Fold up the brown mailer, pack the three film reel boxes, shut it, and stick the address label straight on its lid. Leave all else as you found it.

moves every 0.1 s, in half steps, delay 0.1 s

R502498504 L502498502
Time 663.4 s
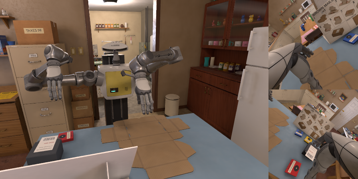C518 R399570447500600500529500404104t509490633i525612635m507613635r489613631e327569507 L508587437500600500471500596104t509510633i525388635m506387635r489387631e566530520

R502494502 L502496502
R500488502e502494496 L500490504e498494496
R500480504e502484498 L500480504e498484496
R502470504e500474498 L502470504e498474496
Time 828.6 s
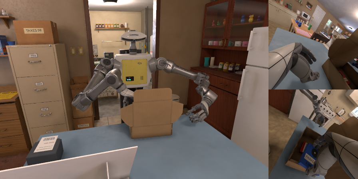C518 R502605463499600500600501502075t511507634i525597635m506598635r489593631e413602494 L584617468410543488487500599035t514475634i525423635m506424635r489423631e646589585

R594514509500482498500t499522499e583504480
R576542510498486498500t499522499
R552570507498492498500t499522498i500489501
R524592504498496498500t499522498
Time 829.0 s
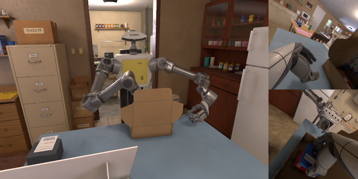C518 R519616465499600501599501513075t511507634i525597636m506598635r489593631e427605493 L584617468410543488487500599035t514475634i525423635m506424635r489423631e646589585

R506594501t499522498
R498568502t498521498m500491499
R496536501t498521498i499488500
R496520501t498522498
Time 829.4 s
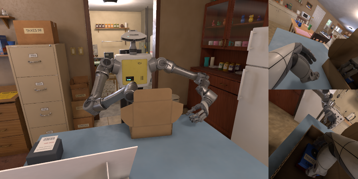C518 R520627465501600499599499514075t511506634i526597636m507598635r489593630e426612497 L584617468410543488487500599035t514475634i525423635m506424635r489423631e646589585

R496522499t499522498i499489500
R496520499t499522498m499492499r500499501
Rt499522498r499499502
Rt501522499m500493500r499498502
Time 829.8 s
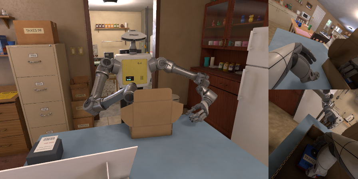C518 R520628465502600498599498514075t511506634i526596636m507598635r489593629e425613498 L584617468410543488487500599035t514475634i525423635m506424635r489423631e646589585

R496516499t501522499
Rt501517500i499492500m500495500r500499501
Rt500506500i500497500m500498500
Rt500499500i500501500m499500500r500501500
Rm500501500
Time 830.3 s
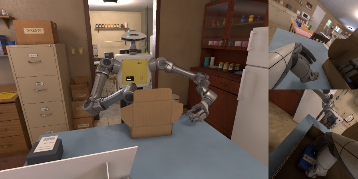C518 R520628465503600498599498514076t511505634i526597636m507598636r490592629e425613498 L584617468410543488487500599035t514475634i525423635m506424635r489423631e646589585

Ri500501500m500501500r500502501
Rt500499500i500501500m500501500
Rt500498500i500503500m500503500r499504501
Rt499492500i500508500m500507500r499506501
